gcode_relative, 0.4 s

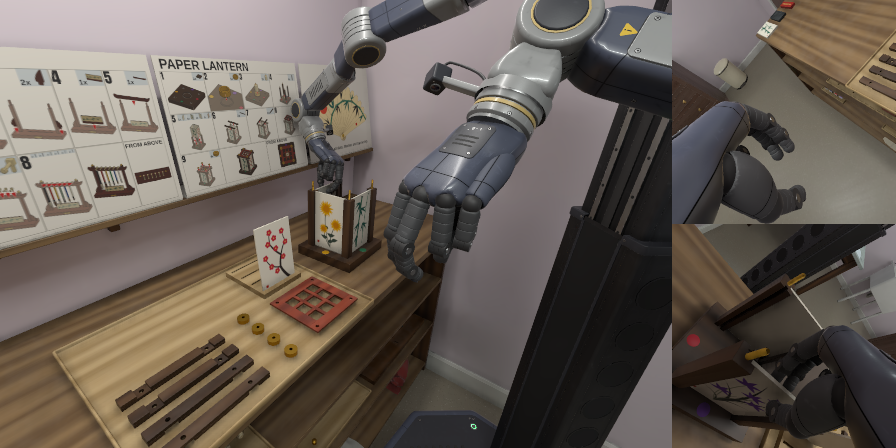R 400 -440 188, 16 19 -97, -80 60 -2, 15, tips 15 31 125, 24 62 126, 6 62 125, -10 40 67, -21 39 60. L 303 199 327, 0 1 -100, -82 -57 0, 34, tips 15 -22 125, 23 -71 125, 6 -71 125, -10 -40 66, -21 -39 60. Base. Camera 410 493 498, -4 -91 -41, -100 3 3

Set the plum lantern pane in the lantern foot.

T1 G91 G1 X-0.5 Y0.7 Z20.0 A-0.1 B-0.1 C0.5 S15.7
T2 G91 G1 X0.0 Y0.0 Z0.0 A0.0 B0.0 C0.0 S34.4
